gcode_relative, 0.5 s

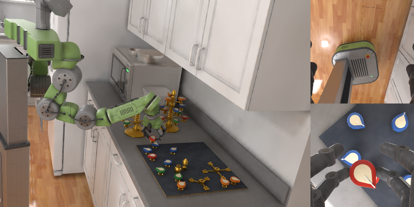R 498 -342 131, 41 28 -87, 58 -82 1, 46, tips 18 -31 147, 18 31 147, -18 24 146, -18 -24 146. L 164 532 35, 0 0 -100, 98 -21 0, 126, tips 18 74 147, 18 -74 147, -18 -74 147, -18 74 147. Base. Camera -496 -1610 893, 57 74 -35, 81 -57 13

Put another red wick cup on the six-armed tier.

T1 G91 G1 X40.2 Y127.5 Z16.3 A0.1 B-0.3 C0.3 S45.6
T2 G91 G1 X0.0 Y0.3 Z-0.2
